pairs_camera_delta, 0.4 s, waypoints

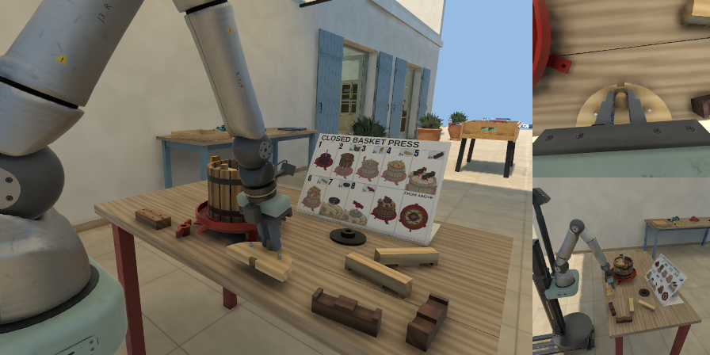R 11 144 665, 17 90 40, 74 15 -66, 19. Base. Camera 361, 1 -97 -23

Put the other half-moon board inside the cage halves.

position x=-6 y=-144 z=+44 rotation rx=+0.1 ry=-0.3 rz=+0.1 grip=-17
